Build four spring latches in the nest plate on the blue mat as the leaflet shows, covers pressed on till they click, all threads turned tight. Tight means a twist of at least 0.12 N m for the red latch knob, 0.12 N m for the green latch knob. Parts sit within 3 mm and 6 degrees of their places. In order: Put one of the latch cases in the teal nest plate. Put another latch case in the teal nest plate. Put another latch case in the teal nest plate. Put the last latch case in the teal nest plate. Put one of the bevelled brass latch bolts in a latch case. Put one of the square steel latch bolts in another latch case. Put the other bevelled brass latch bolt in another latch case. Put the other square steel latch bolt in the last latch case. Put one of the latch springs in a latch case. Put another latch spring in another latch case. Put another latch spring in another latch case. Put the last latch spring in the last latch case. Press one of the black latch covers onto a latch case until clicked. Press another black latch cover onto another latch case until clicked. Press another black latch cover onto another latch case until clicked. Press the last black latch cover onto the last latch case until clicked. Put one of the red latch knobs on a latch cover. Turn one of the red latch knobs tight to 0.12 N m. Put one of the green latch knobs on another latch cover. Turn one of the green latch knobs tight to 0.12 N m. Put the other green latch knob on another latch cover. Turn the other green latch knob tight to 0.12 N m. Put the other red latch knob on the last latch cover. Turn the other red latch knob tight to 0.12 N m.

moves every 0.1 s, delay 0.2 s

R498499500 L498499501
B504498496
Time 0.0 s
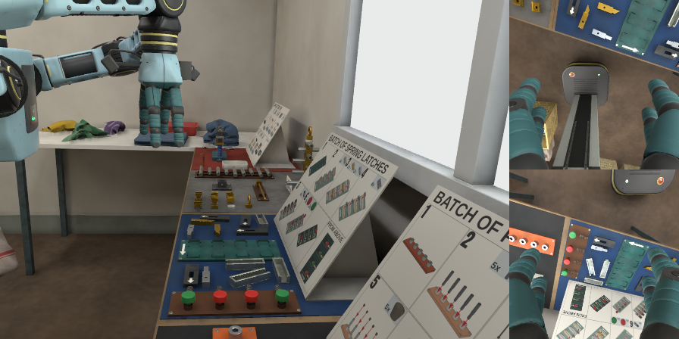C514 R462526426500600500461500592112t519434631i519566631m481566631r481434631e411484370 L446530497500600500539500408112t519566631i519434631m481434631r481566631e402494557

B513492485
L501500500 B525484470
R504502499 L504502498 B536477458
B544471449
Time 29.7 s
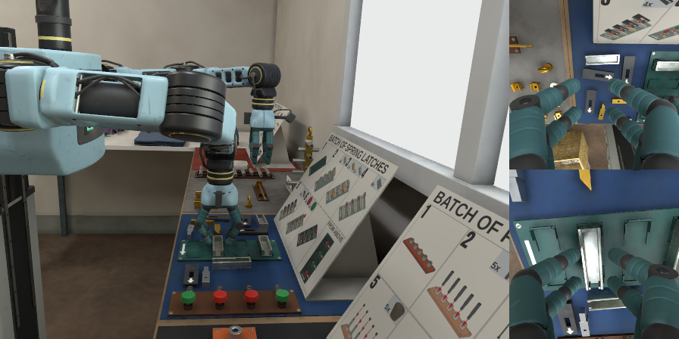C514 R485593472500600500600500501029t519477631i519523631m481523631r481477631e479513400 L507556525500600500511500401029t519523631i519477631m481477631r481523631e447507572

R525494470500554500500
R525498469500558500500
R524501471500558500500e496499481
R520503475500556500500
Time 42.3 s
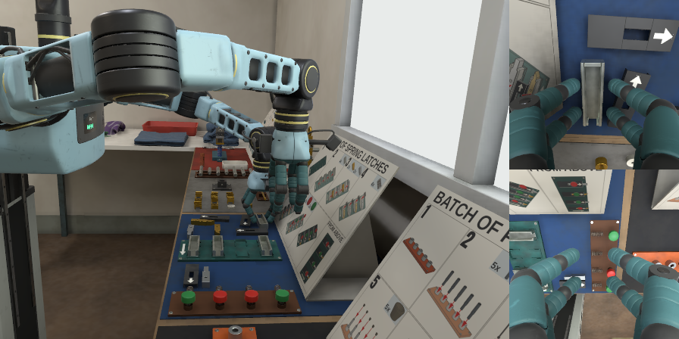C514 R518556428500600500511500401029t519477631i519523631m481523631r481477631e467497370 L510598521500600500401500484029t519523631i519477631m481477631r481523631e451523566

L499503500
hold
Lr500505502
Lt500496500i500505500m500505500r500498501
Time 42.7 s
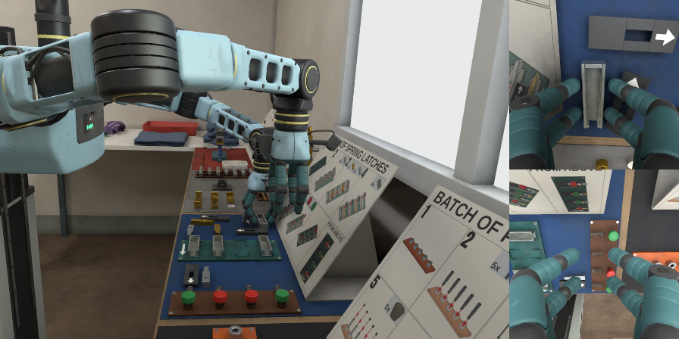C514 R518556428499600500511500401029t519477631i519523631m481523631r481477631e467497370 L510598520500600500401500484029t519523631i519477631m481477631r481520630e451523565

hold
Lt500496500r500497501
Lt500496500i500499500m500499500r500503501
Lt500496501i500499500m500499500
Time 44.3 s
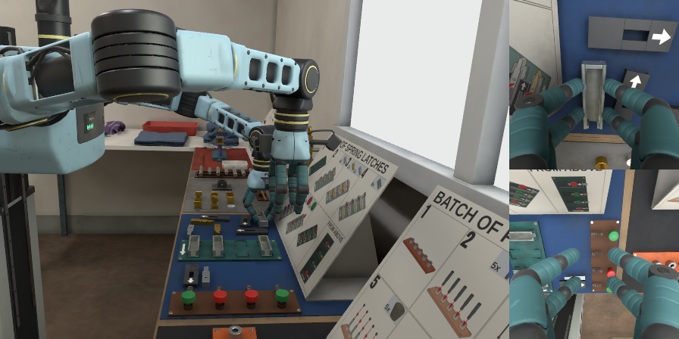C514 R518556428499600500511500401029t519477631i519523631m481523631r481477631e467497370 L510596520500600499401500484018t519517630i519482631m481482631r481516630e450522566

L494483480500466500500
L492487474500455500500
L491490470500446500500
L491492469500441500500
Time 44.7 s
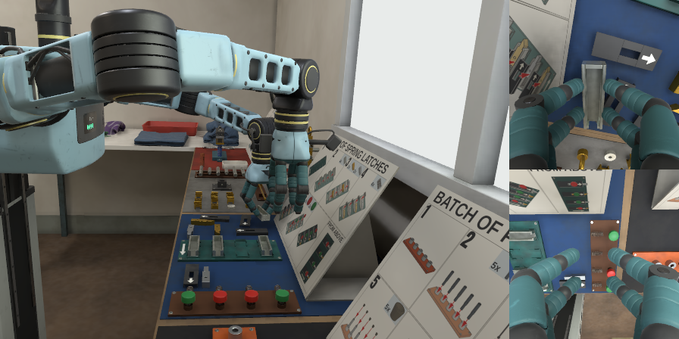C514 R518556428499600500511500401029t519477631i519523631m481523631r481477631e467497370 L509591516501600500409500460018t519517630i519482631m481482631r481516630e451521566

L491493468500438500500e511499485
L491494468500437501500
L491495468500436500500
L491497468500436500500
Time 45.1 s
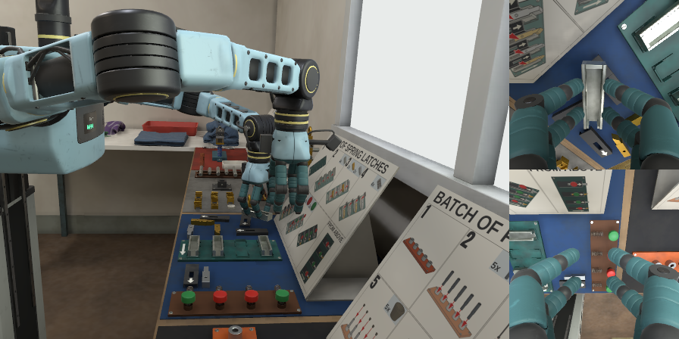C514 R518556428499600500511500401029t519477631i519523631m481523631r481477631e467497370 L506588506501600500452500412018t519517630i519482631m481482631r481516630e454521562

L490499468499436500500
L490501468499436500500
L490503468499436500500
L491504469500436500500
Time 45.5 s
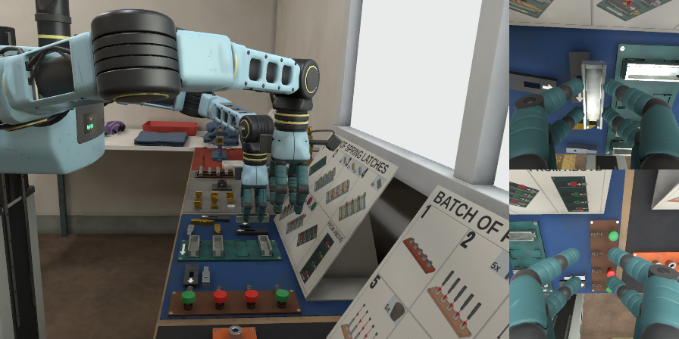C514 R518556428499600500511500401029t519477631i519523631m481523631r481477631e467497370 L503587497500600500514500401018t519517630i519482631m481482631r481516630e457522557

L491505469500436500500
L491505469500437500500
L491505471500439500500
L492506474500445500500
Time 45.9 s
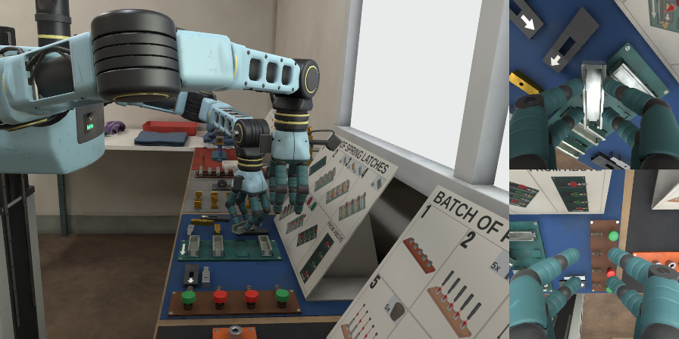C514 R518556428499600500511500401029t519477631i519523631m481523631r481477631e467497370 L500589485500600500581500442018t519517630i519482631m481482631r481516630e460524550

L493507479499455500500
L495508485499466500500
L497507491500480500500
L498506496500490499500
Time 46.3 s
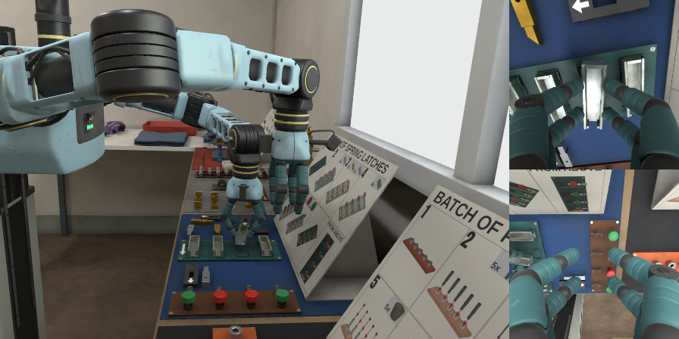C514 R518556428500600500511500401029t519477631i519523631m481523631r481477631e467497370 L498591477500600500600500497018t519517630i519482631m481482631r481516630e461528544

L498504499
hold
hold
hold
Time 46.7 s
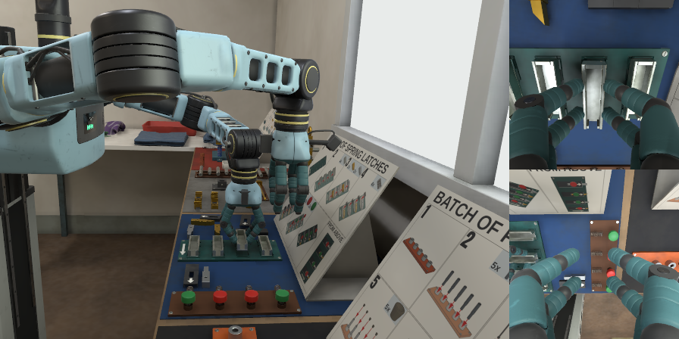C514 R518556428499600500511500401029t519477631i519523631m481523631r481477631e467497370 L498593475500600500599500510018t519517630i519482631m481482631r481516630e461530542

L499502501500499500500
L500505501501498500500
L500506501
L500506501
L499504501
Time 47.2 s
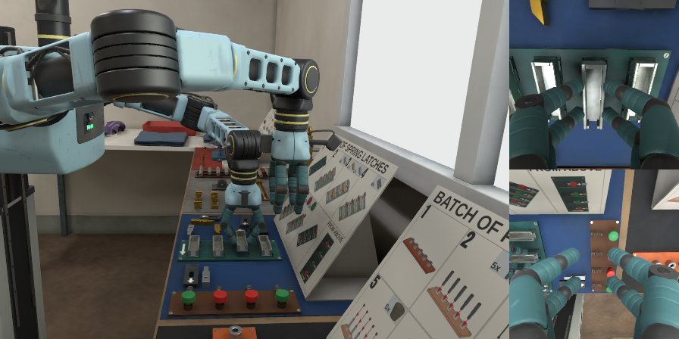C514 R518556428499600500511500401029t519477631i519523631m481523631r481477631e467497370 L498594475500600500599500511018t519517630i519482631m481482631r481516630e461530542

L499504501
L499503501
L499503501
hold
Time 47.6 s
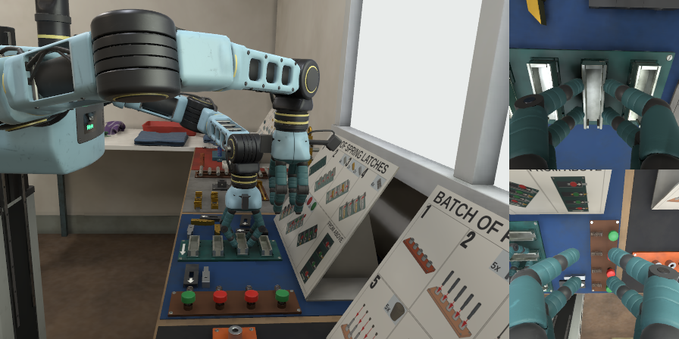C514 R518556428500600500511500401029t519477631i519523631m481523631r481477631e467497370 L498596475500600501599500512018t519517630i519482631m481482631r481516630e461531541

hold
L499502501499500500500
hold
hold
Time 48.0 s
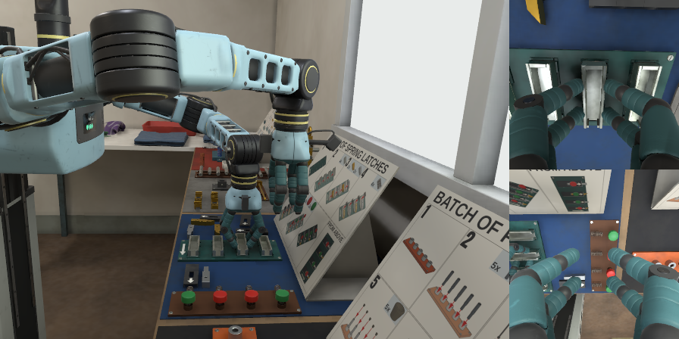C514 R518556428500600500511500401029t519477631i519523631m481523631r481477631e467497370 L498596475500600501599500512018t519517630i519482630m481482631r481516630e461531541

L499501501
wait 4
L499499501500500500500
hold
hold
hold
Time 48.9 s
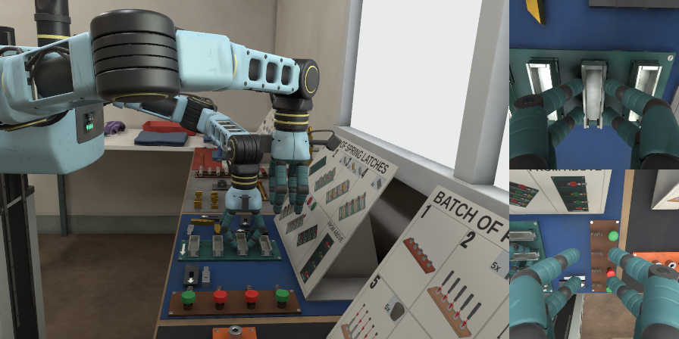C514 R518556428500600500511500401029t519477631i519523631m481523631r481477631e467497370 L498596475500600501599500512018t519517630i519482630m481482631r481516630e461531541

hold
Li500518493m500519492r500480491
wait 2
Lt500493498i500513496m500514495r500486494
L499501501t500498500i500504499m500504499r500496499
L499502501499500500500t500501500i500499500m500499500r500501500
Lt500503500i500497500m500497500r500503500
L499502501
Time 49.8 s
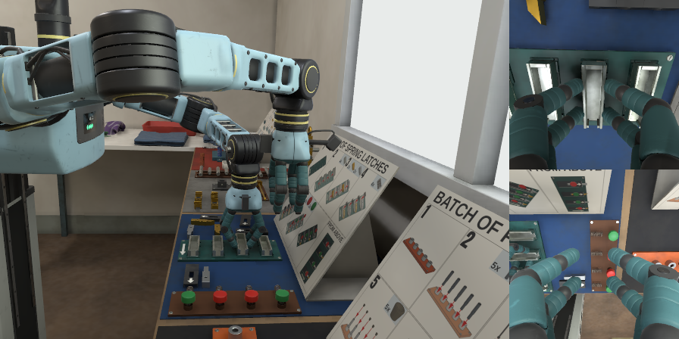C514 R518556428500600500511500401029t519477631i519523631m481523631r481477631e467497370 L498596475500600501599500512020t519517630i519481631m481481631r481517631e461531541

hold
Lm500499500r500502500
Lt500502500i500499500m500499500r500503500
Lm500499500
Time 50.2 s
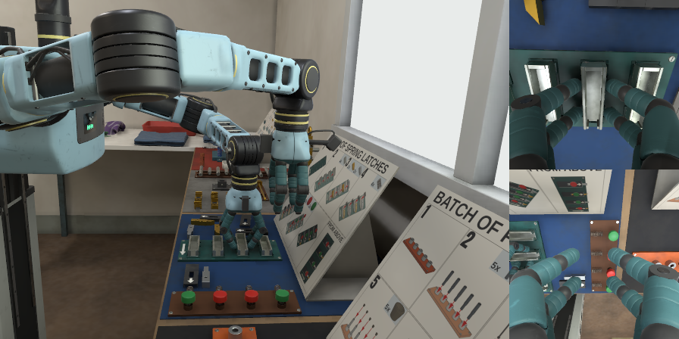C514 R518556428499600500511500401029t519477631i519523631m481523631r481477631e467497370 L498597475500600501599500512025t519520630i519479631m481478631r481520631e461531541

Lt500502501i500498500m500499500
L499498500t500502501m500499500
L499493501
L497488502500502500500r500501500
L492484509500508500500
L486482517500517500500
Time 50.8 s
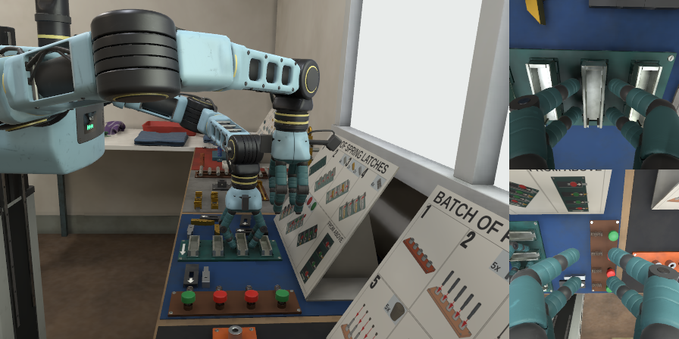C514 R518556428499600500511500401029t519477631i519523631m481523631r481477631e467497370 L498596475500600501599500512030t519523631i519477631m481477631r481522631e461531541

L478484527500528500500
L471487535500538500500
L465489543500547500500
L462491547500552501500
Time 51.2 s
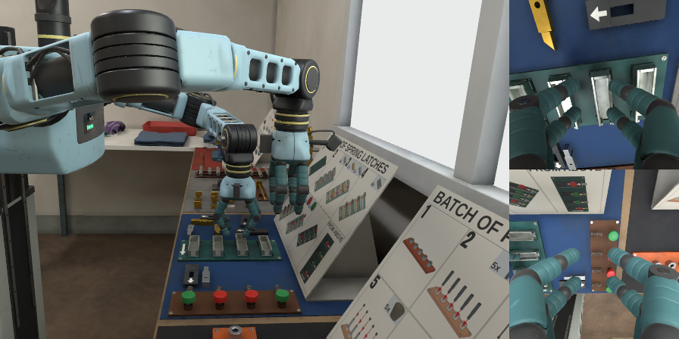C514 R518556428499600500511500401029t519477631i519523631m481523631r481477631e467497370 L493591481501600500600499491030t519523631i519477631m481477631r481523631e460528548

L459496549500555501500
L459501549501556501500
L461505547501556501500
L464506543501556501500
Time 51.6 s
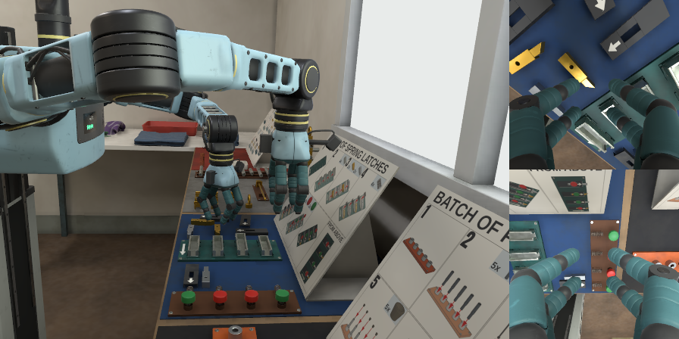C514 R518556428499600500511500401029t519477631i519523631m481523631r481477631e467497370 L482588496501600500579499438030t519523631i519477631m481477631r481523631e452525564

L469507537501553501500
L474506530500549501500
L481505522500540501500
L486503516501531501500
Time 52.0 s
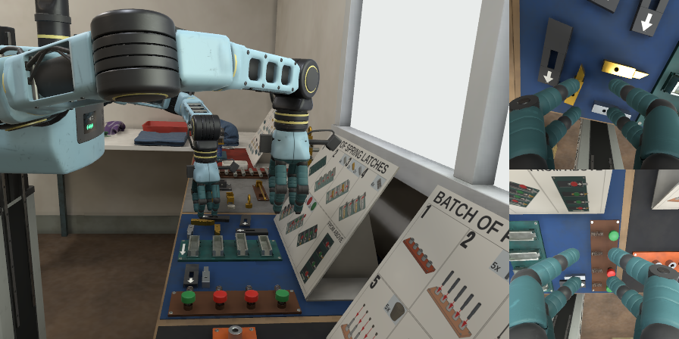C514 R518556428499600500511500401029t519477631i519523631m481523631r481477631e467497370 L471590510501600500528499404030t519523631i519477631m481477631r481523631e439522577

L492502509501519501500
hold
L498500501
hold
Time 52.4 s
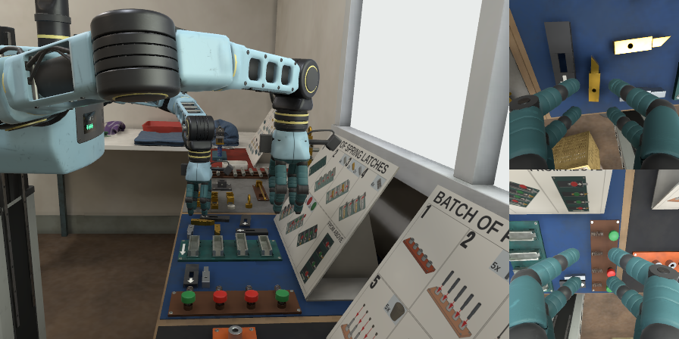C514 R518556428499600500511500401029t519477631i519523631m481523631r481477631e467497371 L467591515500600500495500400030t519523631i519477631m481477631r481523631e433521582

hold
L499503500t500495500i500504500m500505500r500496500
L500506499
L500511499t500495500m500505500
L500514499t500495500i500504500m500505500r500496500
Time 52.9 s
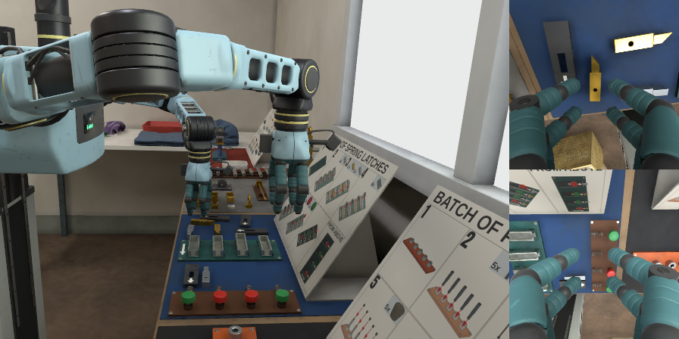C514 R518556428500600500511500401029t519477631i519523631m481523631r481477631e467497371 L466592515500600500494500400027t519521631i519478631m481479631r481522631e433521582

L499513499i500504500m500504500r500496500e504502497
L499510500
L499506500i500501500r500499500
Lt500494498i500507498m500508497r500493498
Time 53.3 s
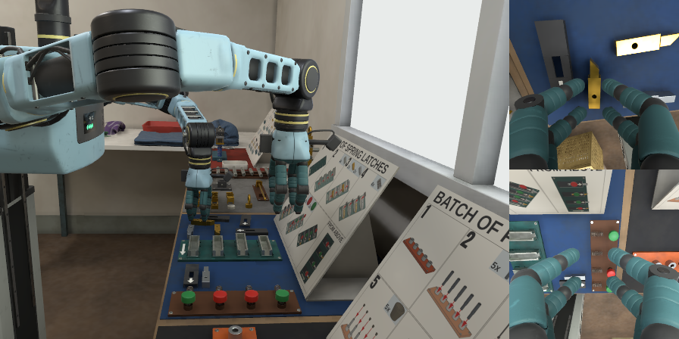C514 R518556428500600500511500401029t519477631i519523631m481523631r481477631e467497371 L467596515500600500494500400016t519515631i519483631m481484631r481517631e433522581

Lt500498499i500502499m500503499r500498499
Lt500494498i500508498m500509497r500492498
Lt500503501i500499501m500497501r500501501
hold
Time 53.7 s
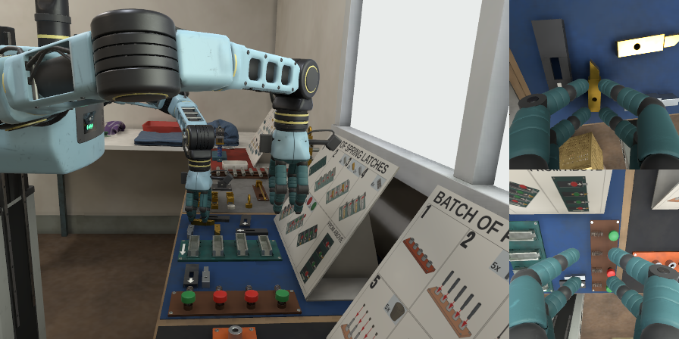C514 R518556428500600500511500401029t519477631i519523631m481523631r481477631e467497371 L467597515500600500494500400009t519512630i519487630m481489630r481513630e434522581

Lt500498501i500501502m500501502r500499502
Lm500502501
Li500504501
Lt500499500i500501500m500501500r500499500
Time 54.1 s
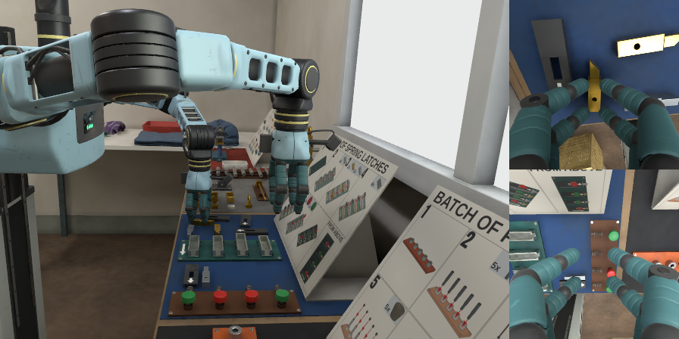C514 R518556428499600500511500401029t519477631i519523631m481523631r481477631e467497371 L467597515500600500494500400009t519512631i519487631m481488631r481513631e434522581

Lt500495497i500508496m500508496r500492496
Lt500496498
Lt500495498i500509496m500509496r500491496
L499499500t500496499i500506498m500507498r500493498
L499496500i500508497m500508497r500492497
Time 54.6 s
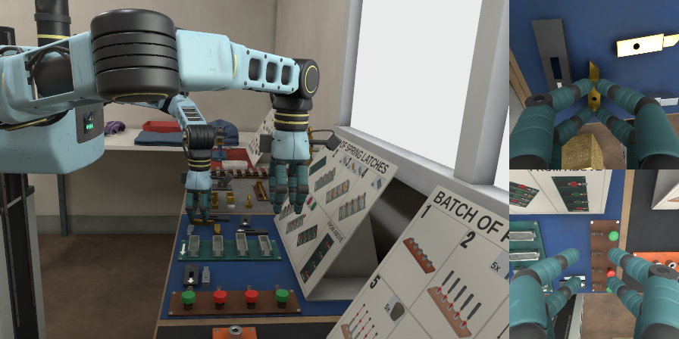C514 R518556428500600500511500401029t519477631i519523631m481523631r481477631e467497371 L467597515500600500494500400000t519508629i519493629m481493629r481508629e434522581

L499492500t500495498i500509496m500510496r500491496
L500485497500503499500t500494497i500510495m500511495r500490495
L500479491500509499500t500493497i500511495m500512495r500488495
L501477481499517498500t500492497i500512494m500513494r500487494
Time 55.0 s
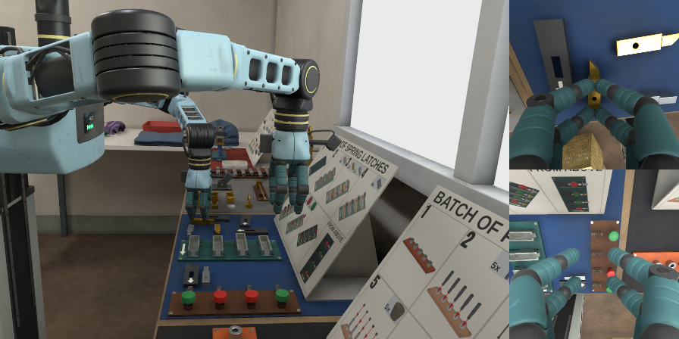C514 R518556428499600500511500401029t519477631i519523631m481523631r481477631e467497371 L467596515500600500494500400000t519508630i519493630m481493630r481508630e434522581

L501480468499526498500t500491496i500514493m500514493r500486493
L503484457499534497500i500515493m500516492r500485492
L503488448499539497500t500490495i500516492m500517491r500484491
L504492443498542497500t500489494i500517490m500518490r500482490
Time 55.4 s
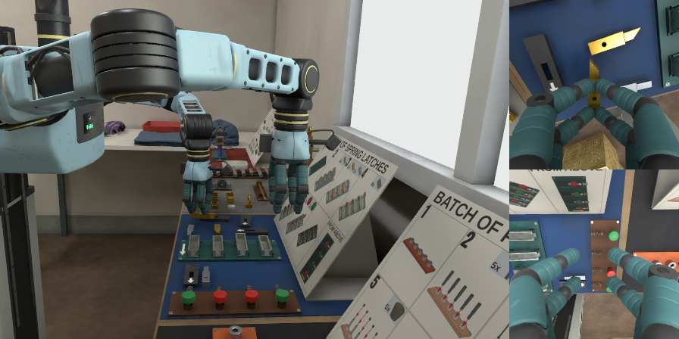C514 R518556428500600500511500401029t519477631i519523631m481523631r481477631e467497371 L467589508502600499474500404000t519507630i519493630m481493630r481507630e437520579

L504496441497544496500t500488494i500518490m500519489r500481490
L504500442497545496500i500520489m500520489r500480489
L503504446496545497500e529501460
L503506452496544497500
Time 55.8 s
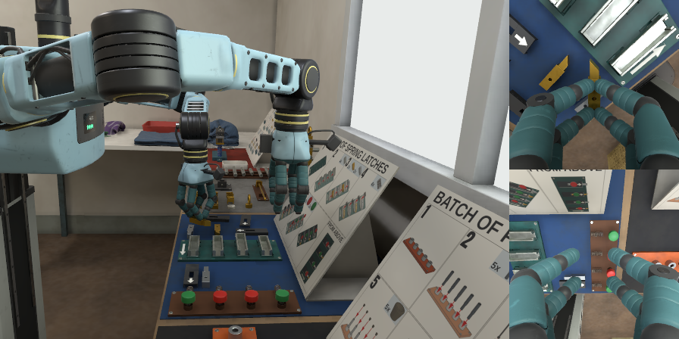C514 R518556428499600500511500401029t519477631i519523631m481523631r481477631e467497371 L469587492504600497437500422000t519507630i519493630m481493630r481507630e449521568

L502506460496541498500
L502505468496536498500
L501504477496529499500
L501503485497521499500
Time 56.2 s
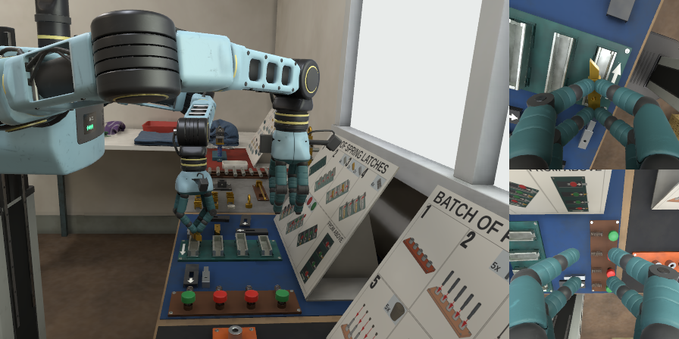C514 R518556428500600500511500401029t519477631i519523631m481523631r481477631e467497371 L470589476504600491408500462000t519507630i519493630m481493630r481507630e458521555

hold
L499500497
hold
hold
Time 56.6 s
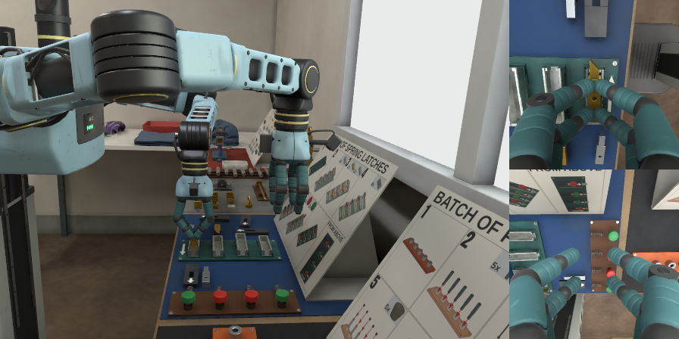C514 R518556428500600500511500401029t519477631i519523631m481523631r481477631e467497370 L470590469502599488401500489000t519507630i519493630m481493630r481507630e460522551

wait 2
L499500502500500499500
L499501503
L499502502
L499503501
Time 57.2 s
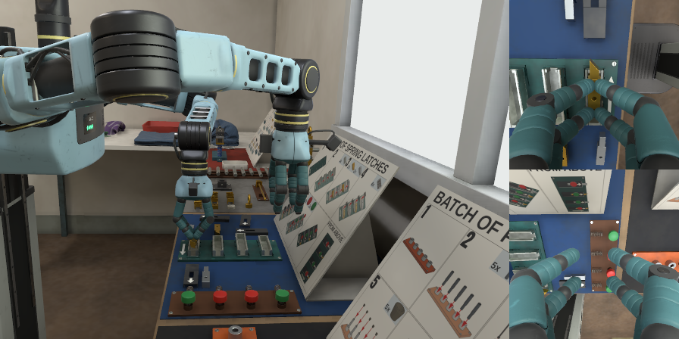C514 R518556428499600500511500401029t519477631i519523631m481523631r481477631e467497370 L470590469502599487401501489000t519507630i519493630m481493630r481507630e460522551

L499504501
L499505501
L499505500501500500500
L499505499503500500500
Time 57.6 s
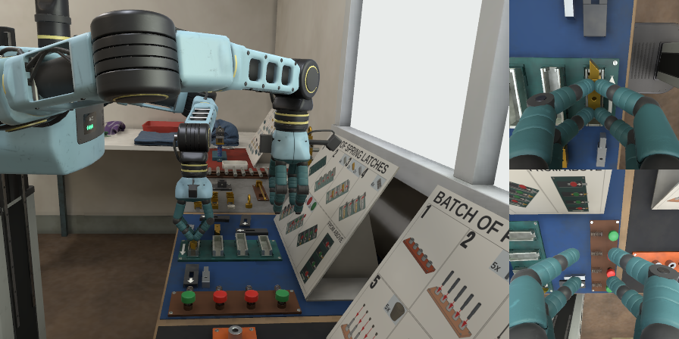C514 R518556428499600500511500401029t519477631i519523631m481523631r481477631e467497370 L470591469502599487401501489000t519507630i519493630m481493630r481507630e460522551

L499504498505500500500
L499503498507500500500
L500503497508500500500
L500503497508500501500
